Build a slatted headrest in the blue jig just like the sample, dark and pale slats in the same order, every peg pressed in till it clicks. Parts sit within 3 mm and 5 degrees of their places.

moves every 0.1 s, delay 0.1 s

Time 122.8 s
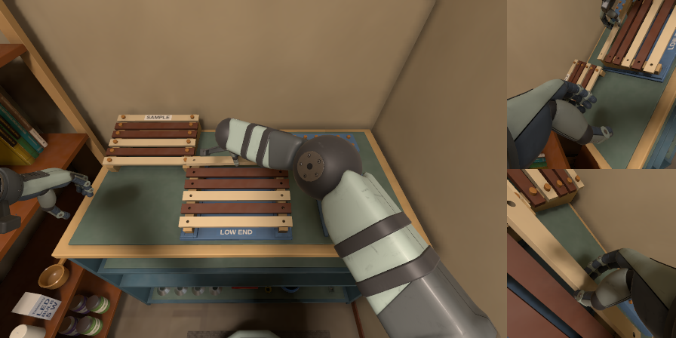C549 R487634378503600498499502600025t513520604i520558605m505558605r491536547e525559302 L404603317500600500466500406045t513489604i518432605m503432606r489432602e420507252 E500549

hold
hold
hold
R503499498
hold
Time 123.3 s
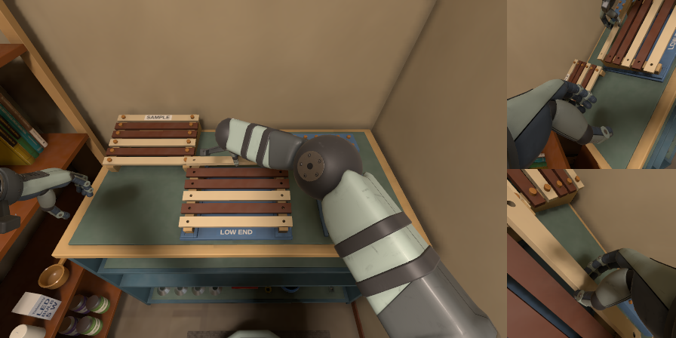C549 R487634378503600499499501600025t513520604i520558605m505558605r491536547e525559302 L404603318500600500466500406045t513489604i518432605m503432606r489432602e420507252 E500549

hold
hold
R501504500500499502500
R501508501501499503500
R501507503
R501502504502500501500
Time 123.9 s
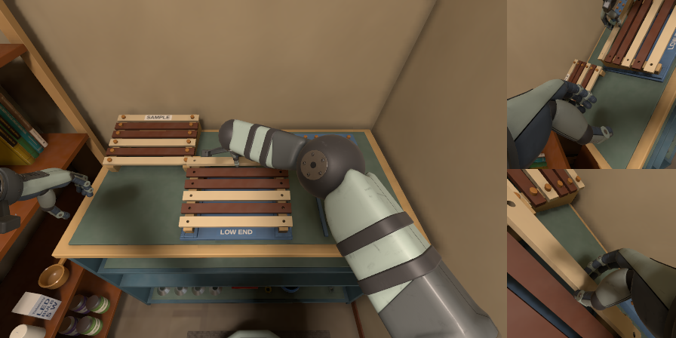C549 R487636379501600499498501600025t513520604i520558605m505558605r491536547e527560303 L404603318500600500466500406045t513489604i518432605m503432606r489432602e420507252 E500549

R501500502503500501500
R501499499504500500500
hold
hold
Rm500495499
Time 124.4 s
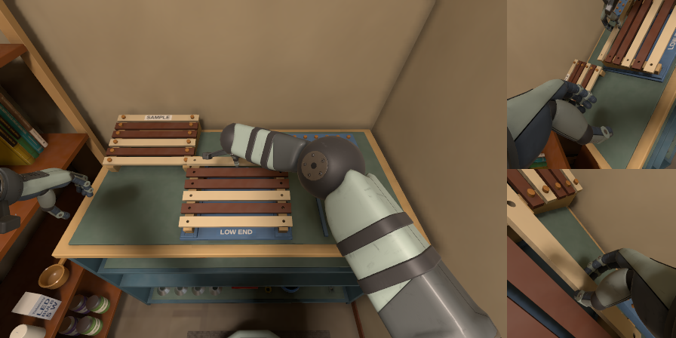C549 R487637380500600504497496600025t513519604i520557605m505557605r491536547e527560304 L404603318500600500466500406045t513489604i518432605m503432606r489432602e420507252 E500549

hold
Rt500511498i499495499m500496499
R502499499t500504499i500498499m500498499
Rt500499500i500501500m500500499
Rm500501500
Ri500501500m500501500
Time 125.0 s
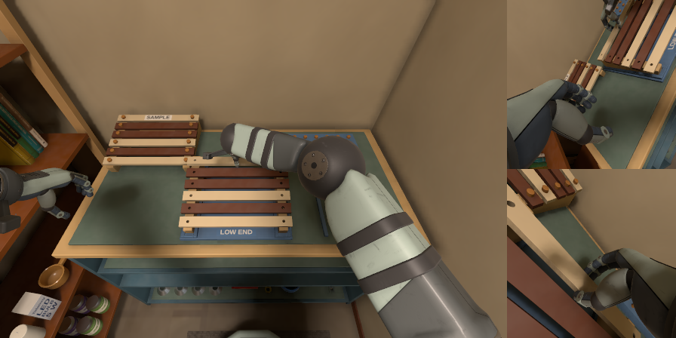C549 R487637380500600504498496600027t512518604i520558605m506558605r491536547e527560304 L404603318500600500466500406045t513489604i518432605m503432606r489432602e420507252 E500549

Rt500499500i500501500m500502500
Rt500498500i500503500m500503500
hold
Rr500500501
Ri500501500r500499502
